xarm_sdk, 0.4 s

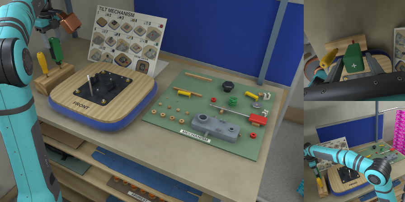R 759 -61 208, -1 0 -100, 73 -68 -1, 58. Base. Camera -415 -235 739, 76 -18 -63, -25 -97 -1
arm.set_servo_cartesian([759.3, -61.4, 207.8, -179.6, 0.1, 47.1])
arm.set_gripper_position(448)
base.move(0.0, 0.0, 0.0)

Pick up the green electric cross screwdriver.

arm.set_servo_cartesian([758.9, -61.3, 161.1, -179.6, 0.1, 47.1])
base.move(0.1, 0.0, 0.0)
